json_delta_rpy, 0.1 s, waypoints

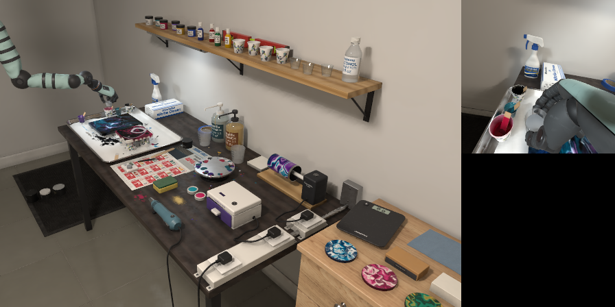R 32 512 135, -40 9 -91, 23 97 0, 33, tips 15 21 124, 23 70 125, 5 69 125, -12 43 56, -28 39 51. Base. Camera 2268 -260 959, -71 53 -46, 60 80 1

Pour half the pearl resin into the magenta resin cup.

{"arm": {"position": {"x": -24.9, "y": 10.4, "z": -1.9}, "rotation": {"roll": -0.2, "pitch": 0.5, "yaw": 3.2}, "grip": 0.20, "thumb": {"thumb_x": 0.0, "thumb_y": 12.0, "thumb_z": -2.0}, "index": {"index_x": -1.0, "index_y": -6.6, "index_z": -1.5}, "middle": {"middle_x": 0.0, "middle_y": -5.3, "middle_z": -1.7}, "ring": {"ring_x": 0.2, "ring_y": 0.1, "ring_z": 0.0}, "little": {"little_x": 0.2, "little_y": 0.1, "little_z": -0.1}}, "base": {"forward": -0.3, "left": 0.3, "turn_left": 0.0}}
